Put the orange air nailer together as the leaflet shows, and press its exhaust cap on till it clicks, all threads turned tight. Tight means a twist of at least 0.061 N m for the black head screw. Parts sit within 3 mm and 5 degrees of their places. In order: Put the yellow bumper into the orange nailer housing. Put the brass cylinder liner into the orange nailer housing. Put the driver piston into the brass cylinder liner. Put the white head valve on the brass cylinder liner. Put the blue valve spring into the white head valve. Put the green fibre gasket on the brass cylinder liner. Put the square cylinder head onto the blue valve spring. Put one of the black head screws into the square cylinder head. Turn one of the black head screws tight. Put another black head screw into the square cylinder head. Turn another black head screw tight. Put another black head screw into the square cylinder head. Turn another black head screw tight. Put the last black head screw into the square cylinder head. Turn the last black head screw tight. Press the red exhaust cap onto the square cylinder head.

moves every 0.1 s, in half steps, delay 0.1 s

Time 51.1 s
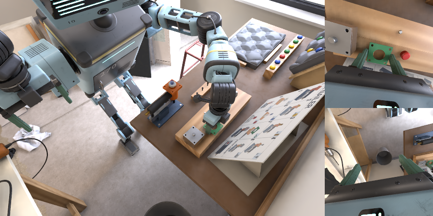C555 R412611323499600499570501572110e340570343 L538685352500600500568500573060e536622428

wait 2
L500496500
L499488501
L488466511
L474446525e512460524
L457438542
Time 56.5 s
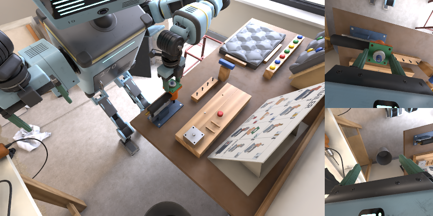C555 R412611323499600499570501572110e340570343 L497662391500600500569500572065e543602452

hold
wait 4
L500488500
L500476497500500500503
L509470478
L516472454e488486479
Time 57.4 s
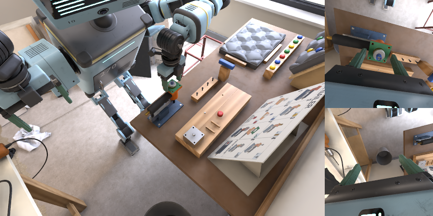C555 R412611323499600499570501572110e340570343 L497660391500600500569500572070e543601452

L527486433500502500500e484494463
L531506417e483508450
L533520413
L534526414499502499500
L534532414
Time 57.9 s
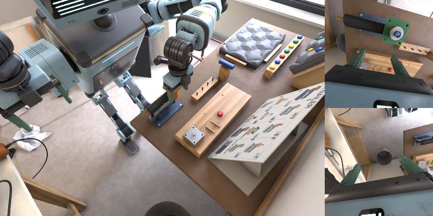C555 R412611323499600499570501572110e340570343 L504658373499600501570500572073e538601441

L534532414499502499500
L533532413e464526437
L533532416499502499500e459524437
L530532424497504500500
L524532435
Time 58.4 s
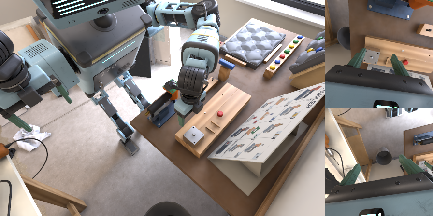C555 R412611323499600499570501572110e340570343 L513666350500600501571499570073e529609424

L515532458
L509528480
L503518494
hold
hold
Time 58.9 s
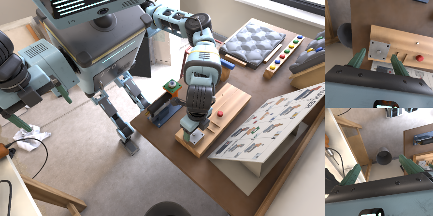C555 R412611323499600499570501572110e340570343 L517673340499600500572500569073e524616416

hold
hold
L500514500
L499528499
L499534499
L499532499500498500500
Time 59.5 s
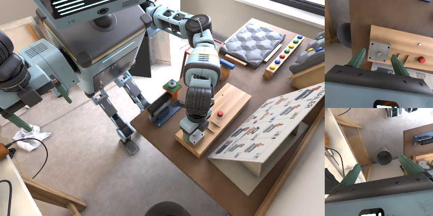C555 R412611323499600499570501572110e340570343 L516676340500600500572500569073e524617416

L500528500
L500522500
L500512500
L500504500
hold
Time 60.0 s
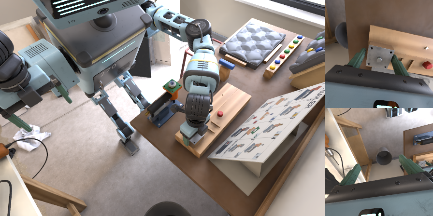C555 R412611323499600499570501572110e340570343 L516683340500600500571500570073e524621416

hold
L500500500500500500477
hold
hold
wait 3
L500490500
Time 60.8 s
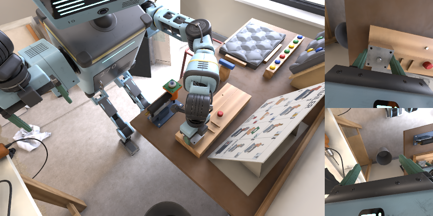C555 R412611323499600499570501572110e340570343 L516683340500600500571500570060e524621416

L500478503
L494456517e511468514
Re500500500 L487440535e519454529
L479432553e530450543
L475434569e534450553
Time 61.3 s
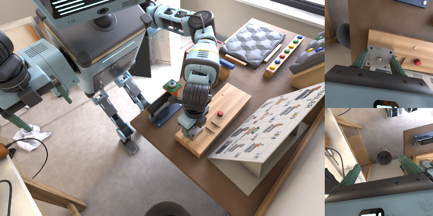C555 R412611323499600499570501572110e340570343 L514673345500600500571500570060e527615419

L473434576501498501500
L472434577
L470434576503498500500
L470434576
L470438579501498501500e514456558
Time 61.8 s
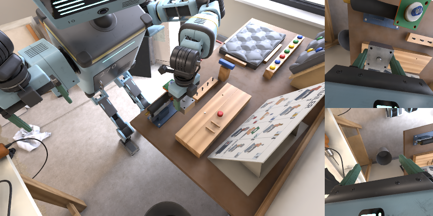C555 R412611323499600499570501572110e340570343 L507655365500600500570500571060e535603434

L469444583
L467458587501498501500
L467476584
L475500566500498500500
L484518544
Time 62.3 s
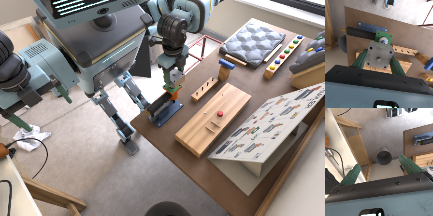C555 R412611323499600499570501572110e340570343 L498645388500600499569500572060e540594452

L491522520
L497516506
hold
L500502500
hold
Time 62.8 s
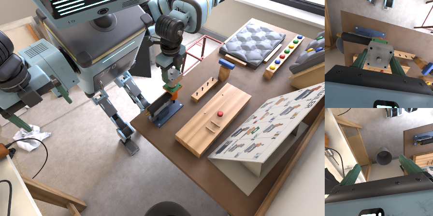C555 R412611323499600499570501572110e340570343 L497649391500600500569500572060e541596454

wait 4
L500508500
L499520499
L497524500
L499522501e500504497
L500516500e499500499
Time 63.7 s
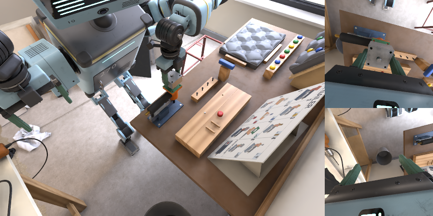C555 R412611323499600499570501572110e340570343 L497653391500600500569500572060e542598453

L500508500
L500506500
L500506500
L500504500
hold
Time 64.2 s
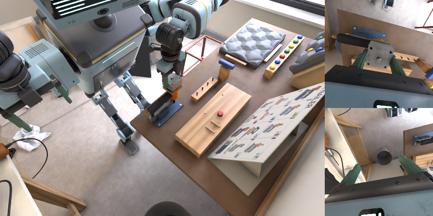C555 R412611323499600499570501572110e340570343 L497656391500600499569500572060e542598453

hold
L499504501
L500508500
L500508500
L500506500
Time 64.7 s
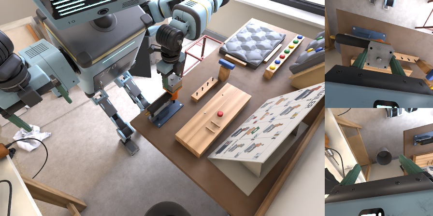C555 R412611323499600499570501572110e340570343 L497658391500600500569500572060e542599453

L500504500
hold
hold
L499500501
L499502501
L500502500
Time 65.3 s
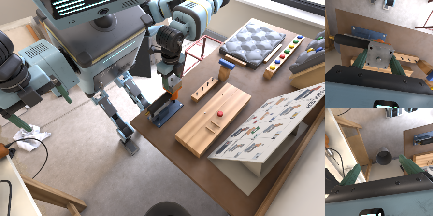C555 R412611323499600499570501572110e340570343 L497659391500600499569500572060e543599453

hold
hold
L500502500500500500510
hold
hold
hold
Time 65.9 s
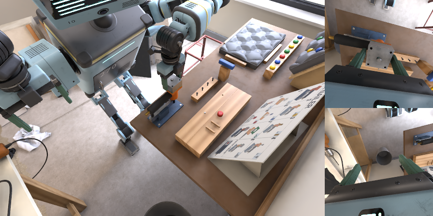C555 R412611323499600499570501572110e340570343 L497659391500600500569500572070e543600453

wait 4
L500484500
L500466500
L500454500
L504450501501498499460
L528454506500500500460
